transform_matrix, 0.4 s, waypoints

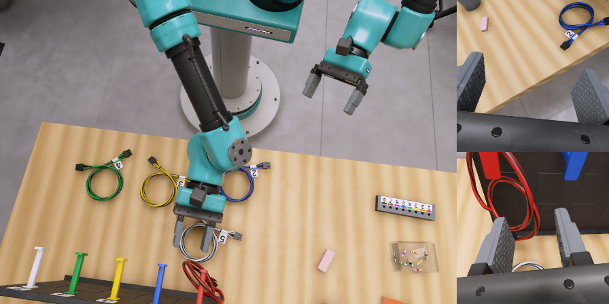R 834 118 171, 98 3 -21, 8 -97 24, 46. L 461 333 188, 87 -22 -45, -40 -83 -38, 94. Camera 861 198 868, -31 -7 -95, -24 97 0
right matrix: 0.198 0.082 0.977 0.834 0.253 -0.967 0.030 0.118 0.947 0.241 -0.212 0.171; gripper: 0.046
left matrix: 0.293 -0.404 0.866 0.461 -0.510 -0.832 -0.216 0.333 0.808 -0.379 -0.450 0.188; gripper: 0.094

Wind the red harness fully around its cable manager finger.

right matrix: 0.321 -0.106 0.941 0.849 0.104 -0.984 -0.146 0.128 0.941 0.145 -0.305 0.163
left matrix: 0.293 -0.405 0.866 0.461 -0.510 -0.832 -0.216 0.333 0.809 -0.379 -0.450 0.188
